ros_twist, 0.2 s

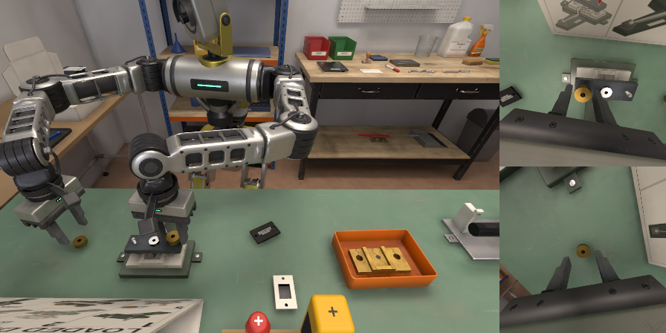R 528 -215 918, 0 0 -100, 100 -2 0, 46. L 517 35 944, 0 0 -100, 5 -100 0, 38. Base. Camera 811 259 1384, -78 -15 -60, -19 98 0

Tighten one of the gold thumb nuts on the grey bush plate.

right_twist: {linear: {x: 0.000, y: 0.000, z: 0.000}, angular: {x: 0.00, y: 0.00, z: 0.00}}
right_gripper: {position: 0.046}
left_twist: {linear: {x: 0.000, y: 0.001, z: 0.002}, angular: {x: 0.00, y: 0.00, z: 2.10}}
left_gripper: {position: 0.038}
cmd_vel: {linear: {x: 0.000, y: 0.000}, angular: {z: 0.00}}
